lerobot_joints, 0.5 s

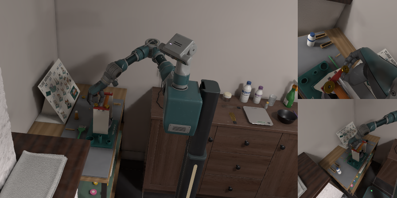R joints 117 67 -121 126 71 -50 43, 481 -175 260, -2 0 -100, 92 39 -2, 18, tips 15 30 124, 24 64 125, 6 63 125, -10 43 56, -22 42 51. Torso joints 716. Base. Camera 209 1233 1194, -1 -85 -52, -99 -5 10
{"j1.pos": 117.1, "j2.pos": 67.3, "j3.pos": -120.9, "j4.pos": 125.6, "j5.pos": 71.4, "j6.pos": -50.3, "j7.pos": 42.7, "grip.pos": 19, "thumb_x.pos": 15.5, "thumb_y.pos": 29.9, "thumb_z.pos": 123.7, "index_x.pos": 23.5, "index_y.pos": 63.6, "index_z.pos": 124.9, "middle_x.pos": 6.4, "middle_y.pos": 63.0, "middle_z.pos": 124.9, "ring_x.pos": -10.4, "ring_y.pos": 43.0, "ring_z.pos": 56.2, "little_x.pos": -22.0, "little_y.pos": 41.8, "little_z.pos": 51.2, "t1.pos": 715.6, "forward.pos": 0.0, "left.pos": 0.0, "turn_left.pos": 0.0}

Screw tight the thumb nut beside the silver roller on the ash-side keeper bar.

{"j1.pos": 110.5, "j2.pos": 50.8, "j3.pos": -113.3, "j4.pos": 127.3, "j5.pos": 61.4, "j6.pos": -89.2, "j7.pos": 110.1, "grip.pos": 4, "thumb_x.pos": 18.2, "thumb_y.pos": 40.8, "thumb_z.pos": 120.7, "index_x.pos": 22.5, "index_y.pos": 57.8, "index_z.pos": 123.2, "middle_x.pos": 6.1, "middle_y.pos": 57.9, "middle_z.pos": 123.2, "ring_x.pos": -10.7, "ring_y.pos": 43.3, "ring_z.pos": 56.1, "little_x.pos": -21.3, "little_y.pos": 41.0, "little_z.pos": 51.5, "t1.pos": 715.0, "forward.pos": -0.1, "left.pos": 0.0, "turn_left.pos": 0.0}
